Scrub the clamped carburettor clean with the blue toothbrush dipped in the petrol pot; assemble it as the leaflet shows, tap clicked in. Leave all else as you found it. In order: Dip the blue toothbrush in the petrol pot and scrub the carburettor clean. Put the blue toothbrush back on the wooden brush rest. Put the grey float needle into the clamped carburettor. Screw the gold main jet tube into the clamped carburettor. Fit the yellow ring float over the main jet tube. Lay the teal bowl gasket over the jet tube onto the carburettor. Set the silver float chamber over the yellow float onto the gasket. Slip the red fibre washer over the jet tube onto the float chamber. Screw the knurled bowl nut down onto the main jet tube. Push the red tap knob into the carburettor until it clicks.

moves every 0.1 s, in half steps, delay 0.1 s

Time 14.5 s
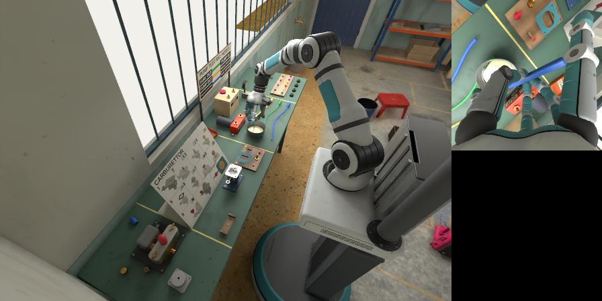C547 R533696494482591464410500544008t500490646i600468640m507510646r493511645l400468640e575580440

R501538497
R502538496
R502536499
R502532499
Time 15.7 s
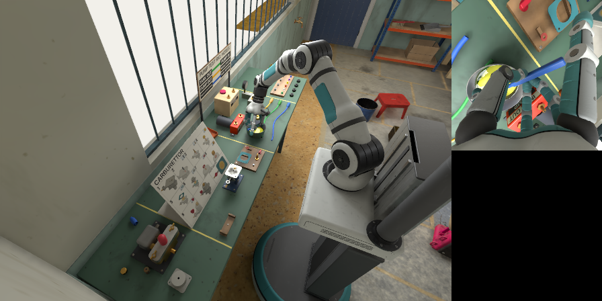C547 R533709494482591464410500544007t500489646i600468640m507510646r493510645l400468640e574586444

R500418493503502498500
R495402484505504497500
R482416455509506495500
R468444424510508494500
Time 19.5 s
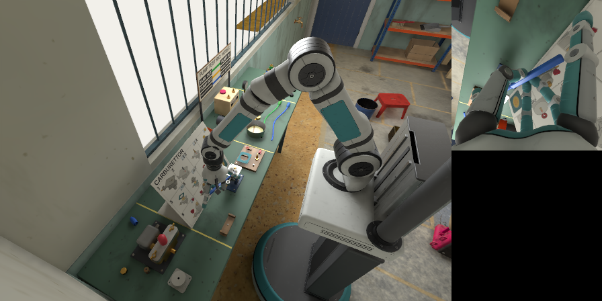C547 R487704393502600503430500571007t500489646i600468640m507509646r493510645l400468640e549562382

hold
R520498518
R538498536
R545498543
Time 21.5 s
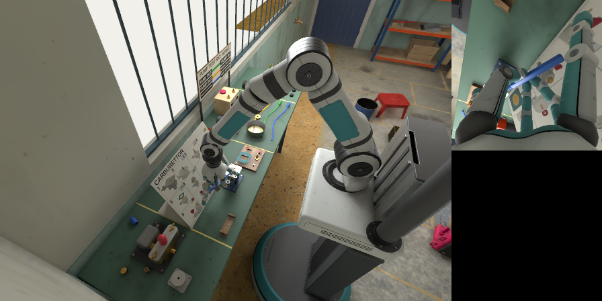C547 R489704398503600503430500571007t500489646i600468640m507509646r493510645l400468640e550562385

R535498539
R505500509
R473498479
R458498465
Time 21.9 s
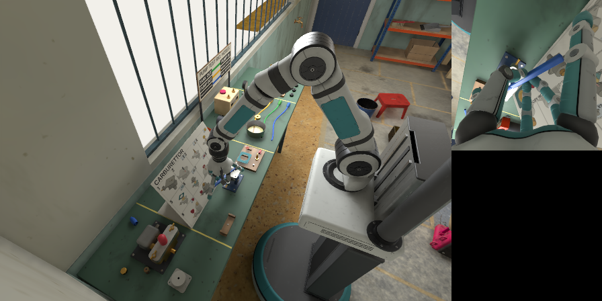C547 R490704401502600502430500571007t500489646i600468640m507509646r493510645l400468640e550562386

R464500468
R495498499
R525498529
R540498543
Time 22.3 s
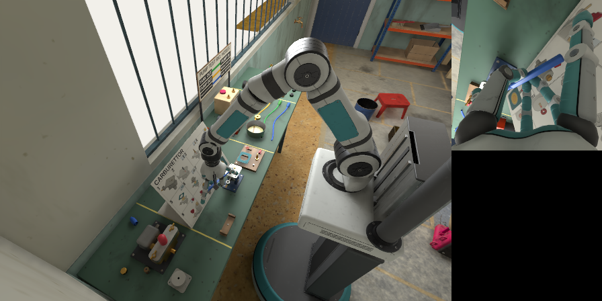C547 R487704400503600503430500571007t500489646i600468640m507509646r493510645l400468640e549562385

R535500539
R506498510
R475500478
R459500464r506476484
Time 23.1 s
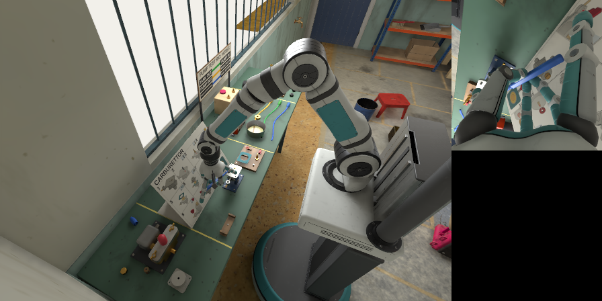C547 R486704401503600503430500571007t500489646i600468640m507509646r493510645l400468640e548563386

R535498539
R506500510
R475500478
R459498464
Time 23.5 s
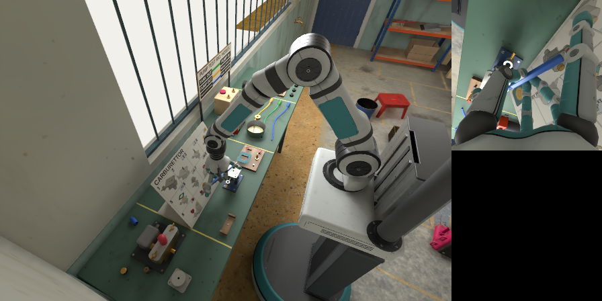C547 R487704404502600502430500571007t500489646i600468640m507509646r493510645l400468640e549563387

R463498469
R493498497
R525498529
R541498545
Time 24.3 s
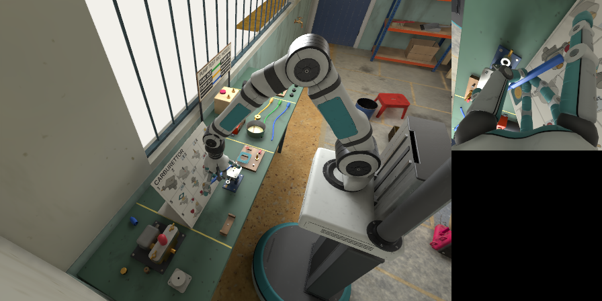C547 R486704405502600502430500571007t500489646i600468640m507509646r493510645l400468640e548563387

R468500466
R499498494
R531498524
R544498539
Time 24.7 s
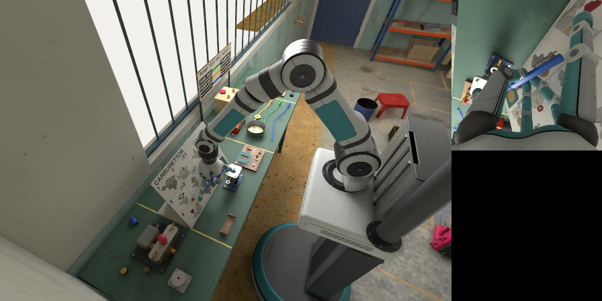C547 R485704403503600503430500571007t500489646i600468640m507509646r493510645l400468640e548564386

R541498534
R512500504
R481500472
R465500458
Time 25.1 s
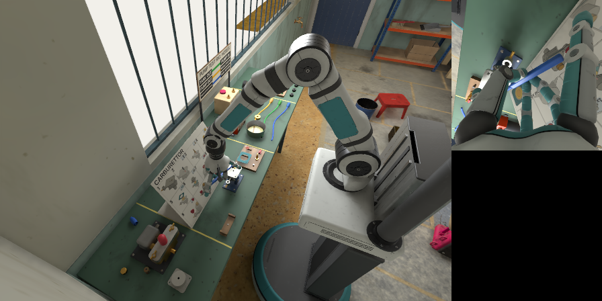C547 R487704404502600502430500571007t500489646i600468640m507509646r493510645l400468640e549563387

R468498463
R499498491
R532498523
R546498538
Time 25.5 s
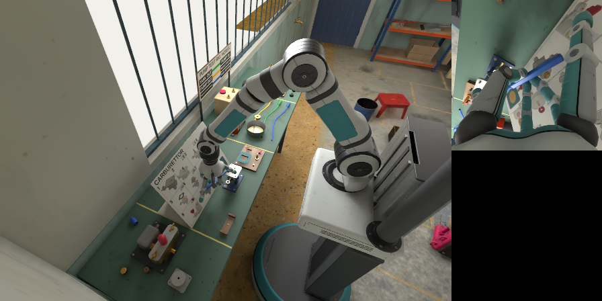C547 R486704401503600503430500571007t500489646i600468640m507509646r493510645l400468640e548563386

R543498537
R527500521
R511498507
hold
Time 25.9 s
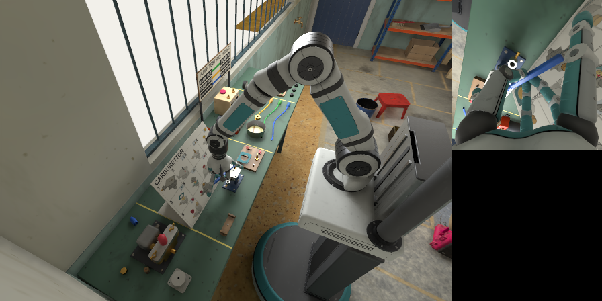C547 R492704406502600502430500571007t500489646i600468640m507509646r493510645l400468640e551561388

hold
R487500482
R469500465t501532473r504477486
R463500457
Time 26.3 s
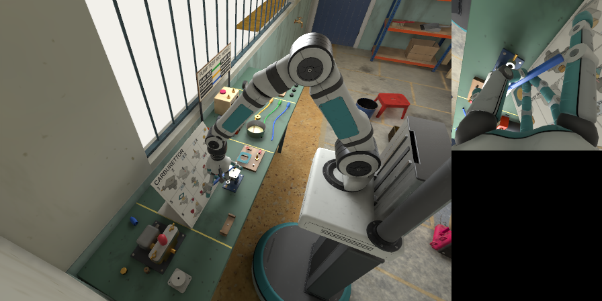C547 R488704402503600503430500571008t500489646i600468640m507509646r493510645l400468640e549562386

R470498462
R500498493
R531498524
R546498538
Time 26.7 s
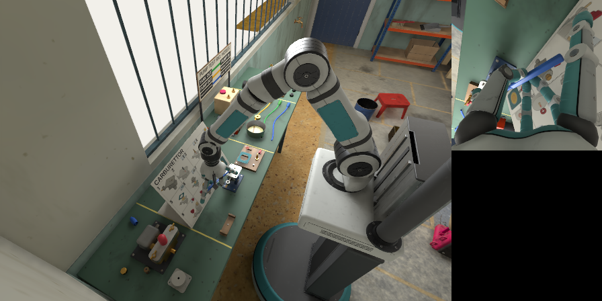C547 R487704400503600503430500571008t500489646i600468640m507509646r493510645l400468640e549563385

R541498534
R512498504
R481500472
R465500458
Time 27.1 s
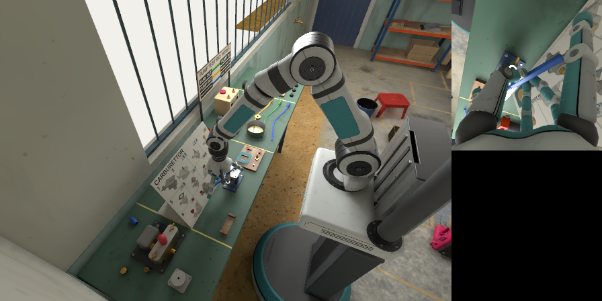C547 R490704401502600503430500571008t500489646i600468640m507509646r493510645l400468640e550562386

R470500462
R498498492
R531498524
R547498539
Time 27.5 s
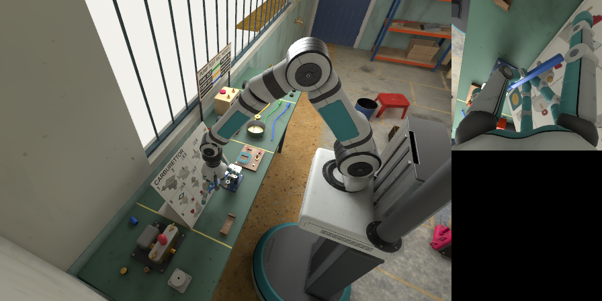C547 R489704399503600503430500571008t500489646i600468640m507509646r493510645l400468640e550562385

R541498534
R511500503
R481500472
R465500458
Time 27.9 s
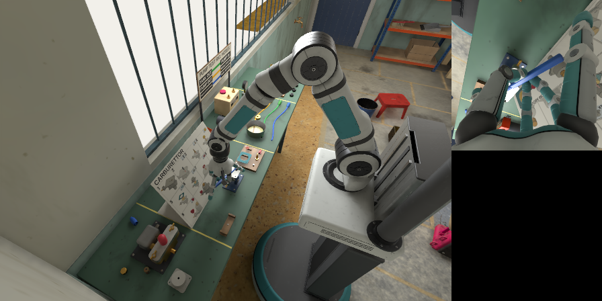C547 R491704400502600503430500571008t500489646i600468640m507509646r493510645l400468640e551561385

R470498462
R499498491
R531498524
R546498538
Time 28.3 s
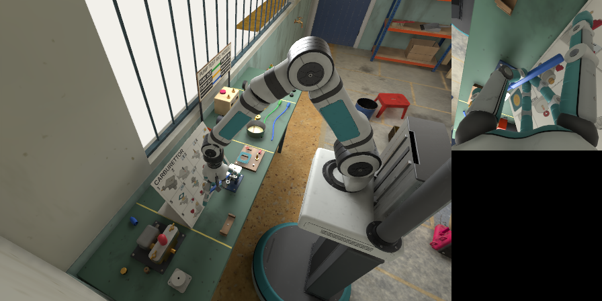C547 R490704397502600503430500571008t500489646i600468640m507509646r493510645l400468640e550561384

R541498534
R512500504
R481500472
R465500458
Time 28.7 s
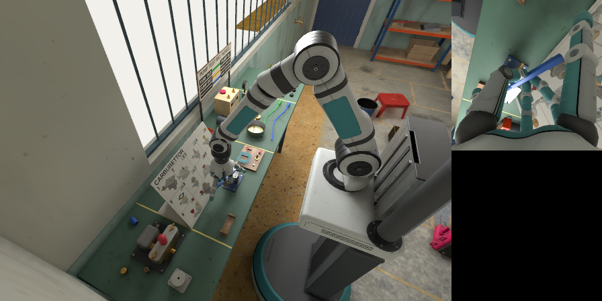C547 R493704398502600502430500571008t500489646i600468640m507509646r493510645l400468640e552561384

R466498460
R481498476
Rt501533472m492471478r503477486
hold
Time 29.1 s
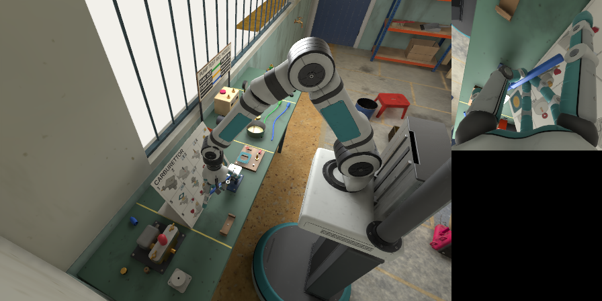C547 R488704393503600503430500571008t500489646i600468640m507509646r493510645l400468640e549562382

hold
R503480501498498501500
R503462501498496501500
R504462507499486503500
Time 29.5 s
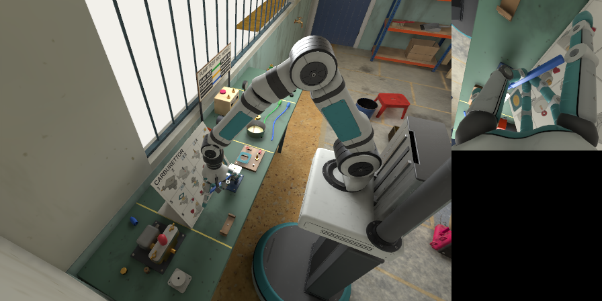C547 R487700393502600502429500570008t500489646i600468640m507509645r493510645l400468640e552560382

R507472515498474501500
R511480530498468501500
R513484546498466501500
R519488559500466500500
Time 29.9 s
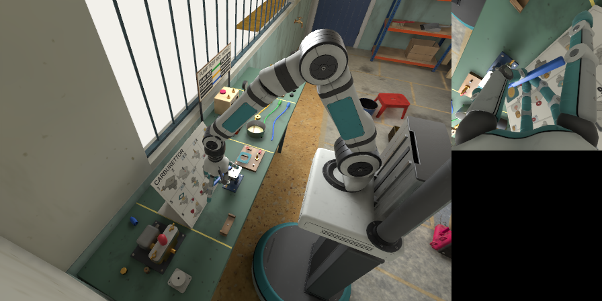C547 R489696399501600501415500552008t500489646i600468640m507509645r492510645l400468640e556558384

R520492565500468500500
R520496565498468501500
R520498560498466501500
R519496559500464500500
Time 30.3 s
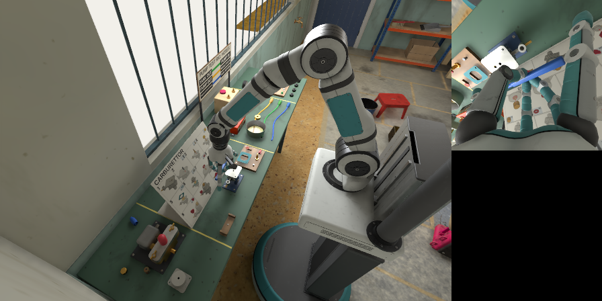C547 R493695413500600500404500529008t500489646i600468640m507509645r492510645l400468640e558557390

R518496557500466500500
R517498551500470500500
R515498540500476500500
R509498523500486500500
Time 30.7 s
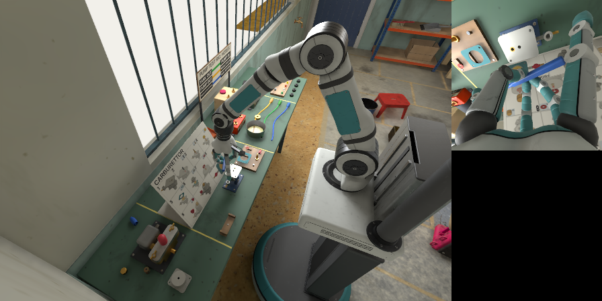C547 R496695424500600500400500507008t500489646i600468640m507509645r492510645l400468640e559558394

hold
hold
hold
R503498501
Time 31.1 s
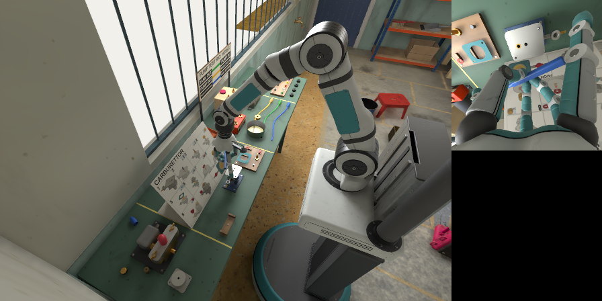C547 R496695424500600500400500505008t500489646i600468640m507509645r492510645l400468640e560558394

R502498496
R504498476503504501500
R506498452503508501500
R507498426504510500500
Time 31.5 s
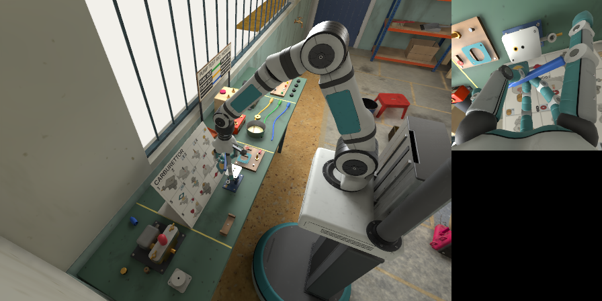C547 R497695419500600501400500508008t500489646i600468640m507509645r492510645l400468640e560557392

R507498407504512500500
R508498397504514500500
R509498394504512500500
R509500394504512500500
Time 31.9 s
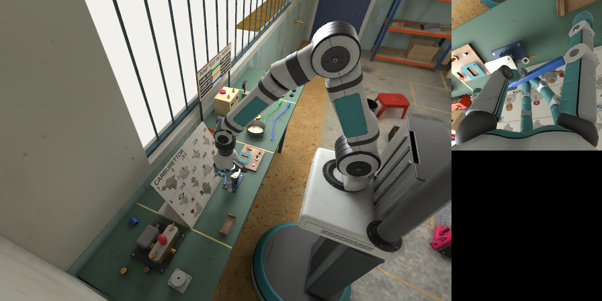C547 R498695397501600506401500517008t500489646i600468640m507509645r492510645l400468640e562554382

R510502396503514498500
R510504396503516498500
R509512399506518499500
R507536411506520499500
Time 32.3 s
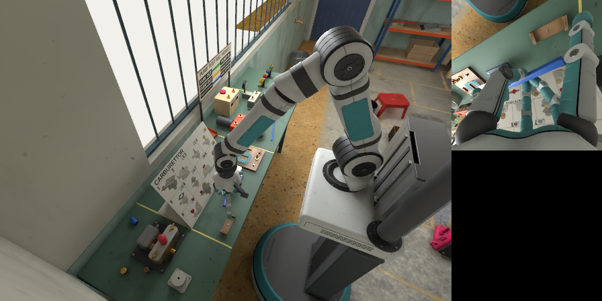C547 R500696374503599510404500529008t500489646i600468640m507509645r492510645l400468640e561554372

R507564430506520499500
R504584460503518498500
R502588485503514498500
R502572499502508499500
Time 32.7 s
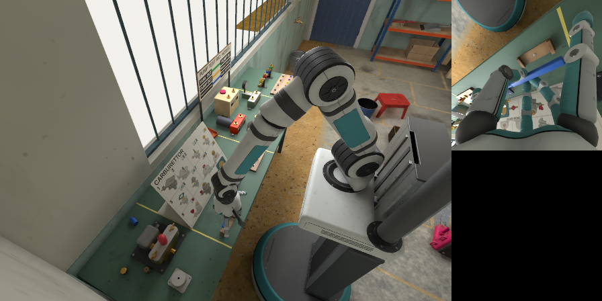C547 R500713364507599514409500541008t500489646i600468640m507509645r492510645l400468640e547564364

R503550501
R504530502
R503516501
R503512501
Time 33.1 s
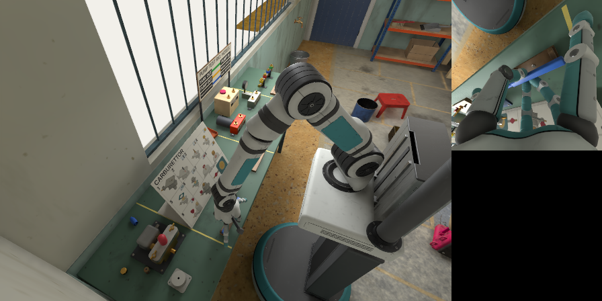C547 R500721364507599514409500542008t500489646i600468640m507509645r492510645l400468640e542569363

R503510501
hold
R503500501
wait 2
Rt501526480m491479484r506484490
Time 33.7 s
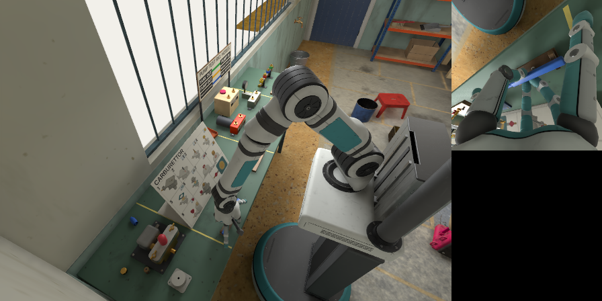C547 R500723364507599514409500542008t500489646i600468640m507509645r492510645l400468640e541570363

Rt500510494m498492496r501494497
Rt500499500m501500500r499500500
Rm501500500
Rm501500500r499500500
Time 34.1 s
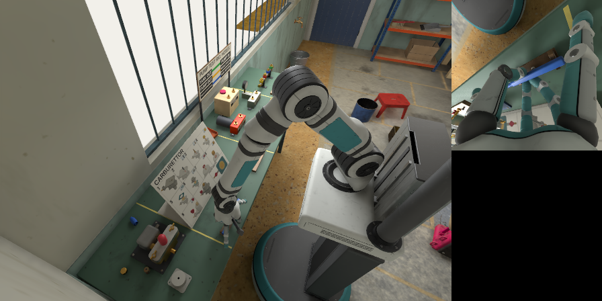C547 R500723364507599514409500542011t500486647i600468640m508511646r492511646l400468640e541570363

Rt500500499m501500499r499501499
Rt500498499m502502499r498502499
Rt500493499i504499497m505506500r495506500l496499497
Rt500491500i507498495m506507501r495507501l493498495
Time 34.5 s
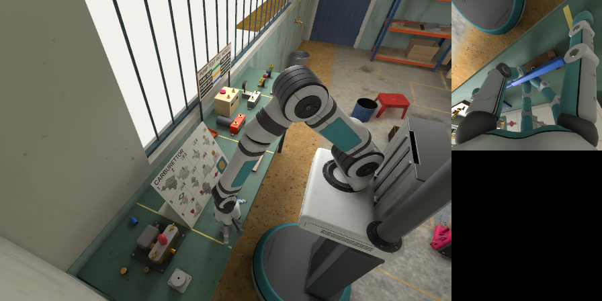C547 R500723364507599514409500542017t500483646i600468640m509513645r490513645l400468640e541570363

Rt500494500i507498494m504505501r497505501l493498494
Rt500498501i507498494r499502501l493498494
Ri507497494l493498494
Ri506498494l494498494
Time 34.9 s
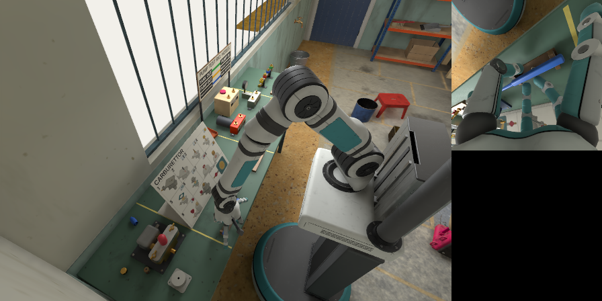C547 R500723364507599514409500542028t500478647i609465633m513517646r487518646l392465633e541570363

Rl496498496
Ri502499498
R501494502
R501474502
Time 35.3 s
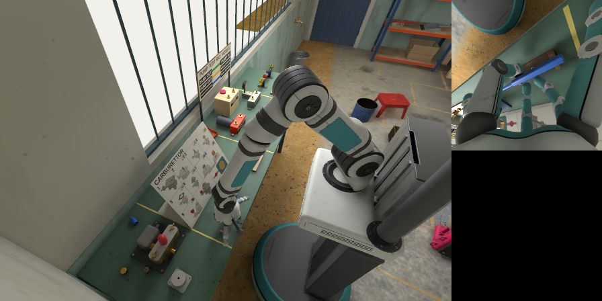C547 R500723364507599514409500542028t500478647i613463629m513517646r487518646l388463629e541570363

R503454501
R503448501
R503452501
R503472501
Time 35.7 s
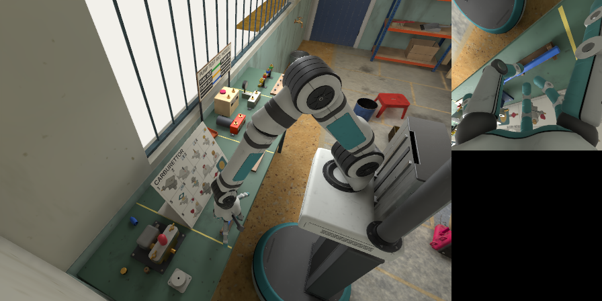C547 R500713364506599514409500542028t500478647i613463629m513517646r487518646l388463629e548563365

R503490501
hold
hold
Rm500501501
Rt500490503i496501503m506508503r494508503l503501503
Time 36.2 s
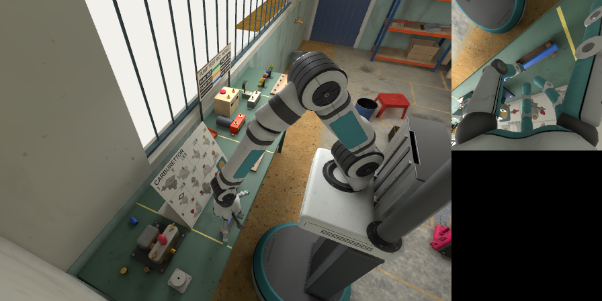C547 R500712364507599514409500542028t500478647i613463629m513518646r487518646l388463629e548563365

Rt500468507i488504510m518526507r481526507l512504510
Rt500450504i479507515m531543504r468543504l521507515
Rt500448497i477508514m533546497r467546497l523508514
Rt500462493m524533493r476533493l517506509
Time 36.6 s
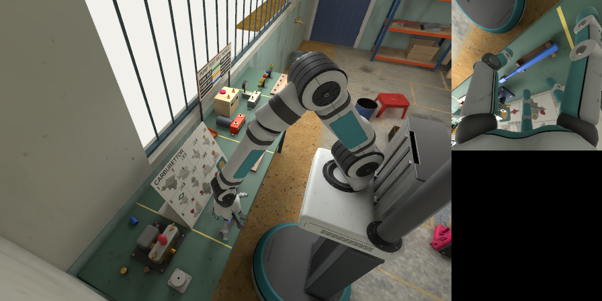C547 R500712364507599514409500542123t500430652i595469643m540556653r459556653l406469643e548563365

Rr488517494
hold
hold
hold
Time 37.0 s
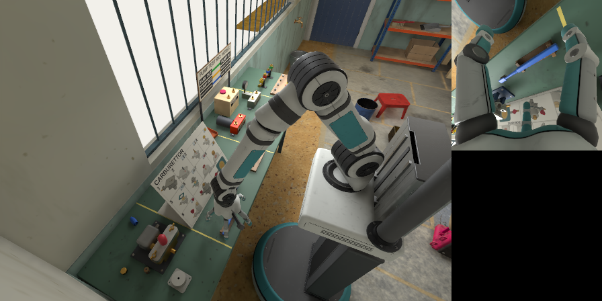C547 R500712364507599514409500542158t500410647i586472646m553572647r448572647l414472646e548563365

R504494507t500505500i498501500m499499500r501499500l502501500
R507490515t500510500i494502500m497496500r503496500l505502500
R510486520498502501500t500512500i492503500m495493500r505494500l508503500
R511482526t500510500i491503500m494492500r506492500l510503500
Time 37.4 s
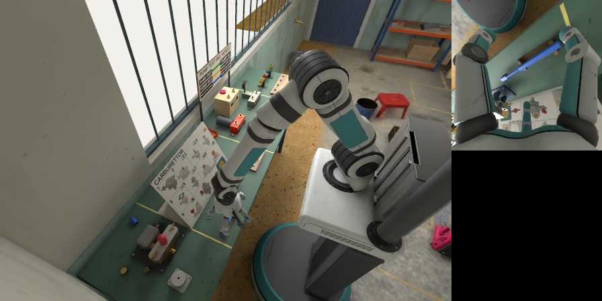C547 R501710366507599514409500543150t500420647i580474647m550568647r451568647l420474647e550561366

R514480531t500507500i490503500m494491500r506492500l510503500
R516478535498502501500t500505500i490503500m494491500r506491500l510503500
R516474537t500503500i490503500m494491500r506492500l510503500
R518474541498502501500t500504500i489503500m493491500r506492500l511503500
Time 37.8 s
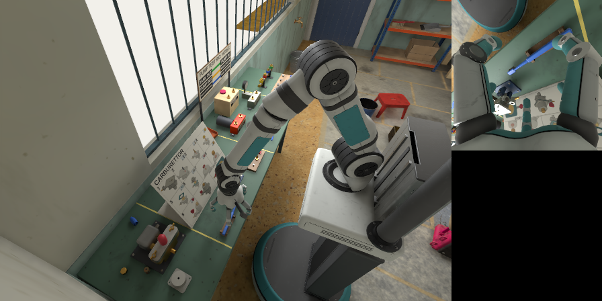C547 R504706374506599512410500544128t500428647i568478647m542557647r458558647l432478647e555558371

R518474541t500505500i489503500m493491500r506492500l511503500
R519476542498502501500t500507500i489504500m493491500r506491500l511504500
R517478544t500508500i489504500m493491500r506491500l511504500
R519480542498502501500t500508500i489504500m493491500r506491500l511504500
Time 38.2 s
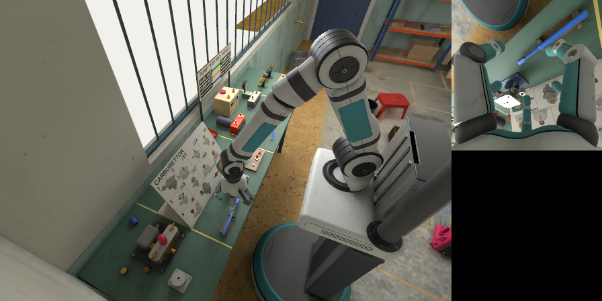C547 R507701383505599511411500545106t500435647i555482647m534547647r465548647l445482647e561554375

R517480544t500508500i489504500m493490500r507491500l511504500
R518482545498502501500t500508500i489504500m493490500r507491500l511504500
R520484544t500509500i488504500m493490500r507490500l512504500
R520484544498502501500t500509500i488504500m493490500r507490500l512503500
